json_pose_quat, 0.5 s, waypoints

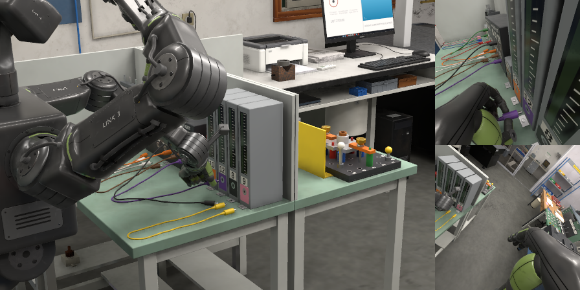R 301 -167 440, 0 0 -100, 100 0 0, 96, tips 15 -12 123, 21 106 124, 4 106 125, -13 107 122, -28 104 102. L 607 231 36, 49 2 -87, 0 -100 -2, 2, tips 18 -35 106, 18 -58 108, 6 -44 63, -10 -43 56, -22 -42 51. Base. Camera -252 -1227 710, 49 81 -31, 85 -53 -3
{"right": {"position": [0.301, -0.167, 0.440], "rotation": [0.000, -0.707, -0.707, 0.000], "gripper": 0.096, "thumb": [0.015, -0.012, 0.123], "index": [0.021, 0.106, 0.124], "middle": [0.004, 0.106, 0.125], "ring": [-0.013, 0.107, 0.122], "little": [-0.028, 0.104, 0.102]}, "left": {"position": [0.607, 0.231, 0.036], "rotation": [0.009, -0.967, 0.002, -0.254], "gripper": 0.002, "thumb": [0.018, -0.035, 0.106], "index": [0.018, -0.058, 0.108], "middle": [0.006, -0.044, 0.063], "ring": [-0.010, -0.043, 0.056], "little": [-0.022, -0.042, 0.051]}, "base": [0.000, 0.000, 0.000]}

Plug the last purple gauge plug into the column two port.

{"right": {"position": [0.302, -0.167, 0.440], "rotation": [0.000, -0.707, -0.707, 0.001]}, "left": {"position": [0.625, 0.231, 0.036], "rotation": [0.012, -0.964, -0.011, -0.267], "gripper": 0.000, "thumb": [0.018, -0.040, 0.104], "index": [0.019, -0.053, 0.105], "middle": [0.006, -0.045, 0.063], "ring": [-0.011, -0.042, 0.057]}}
